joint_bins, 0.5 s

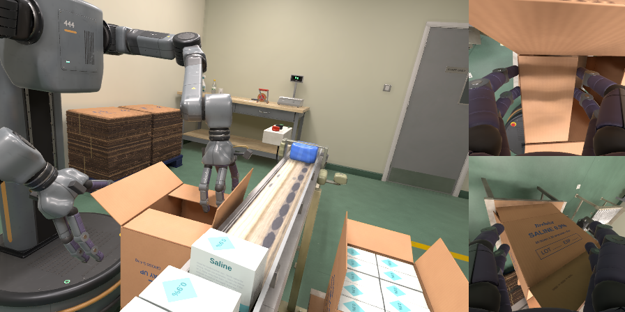R joints 76 95 -124 111 -45 24 53, 462 -301 646, 34 56 -76, -18 83 53, 151, tips 22 -87 176, 22 87 176, -22 87 176, -22 -87 176. L joints 91 2 -118 72 93 -57 158, 707 -118 683, 15 -7 -99, -6 -100 6, 100, tips 22 61 176, 22 -58 176, -22 -58 176, -22 58 176. Torso joints 511. Camera 887 -823 1031, -21 94 -28, 96 25 12

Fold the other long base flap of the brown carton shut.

134 126 167 122 92 177 195 255 128 128 128 128 128 128 128 128 128 128 128 128 128 128 128 128 128 128 128 138 128 123 129 128 137 128 128 136 128 128 117 128 128
